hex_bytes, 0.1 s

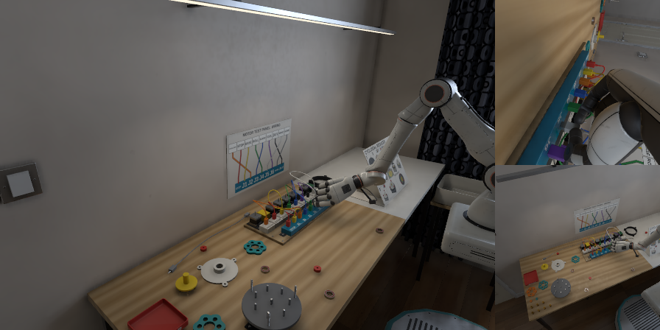R 326 651 1266, -66 52 55, -65 -1 -76, 1, tips 25 49 155, 26 80 158, 9 64 89, -14 61 79, -31 60 72. Base. Camera 717, 0 35 94, 100 -1 0

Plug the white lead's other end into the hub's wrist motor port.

800800800800800800FFF7FF8187FE8057E87F4800800800800800800800800800800800800
